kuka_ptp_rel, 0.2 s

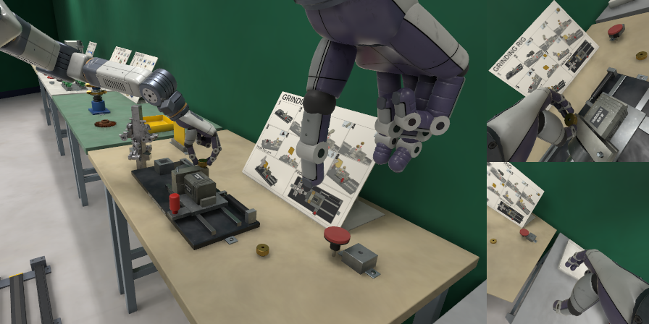R joints -17 116 18 120 90 -45 36, 500 -328 366, 0 0 -100, 98 17 0, 71, tips 15 4 124, 23 90 126, 6 90 125, -10 41 66, -22 39 59. L joints 33 65 -53 115 37 -57 47, 510 291 120, 0 0 -100, -99 11 0, 20, tips 16 -29 124, 24 -64 125, 6 -64 124, -10 -42 56, -22 -41 51. Torso joints 780. Base. Camera 328 -535 466, 32 87 -38, 94 -33 4

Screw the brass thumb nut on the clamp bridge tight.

R: GRIP(71.0)
L: PTP_REL {A1 0.43, A2 0.75, A3 -0.45, A4 -0.59, A5 2.53, A6 2.56, A7 -4.26}
L: GRIP(5.0)
L: SET_thumb({thumb_x 0.9, thumb_y -11.8, thumb_z -6.0})
L: SET_index({index_x -0.6, index_y 5.6, index_z -2.7})
L: SET_middle({middle_x 0.0, middle_y 5.7, middle_z -2.8})
L: SET_ring({ring_x -0.9, ring_y -1.4, ring_z -0.3})
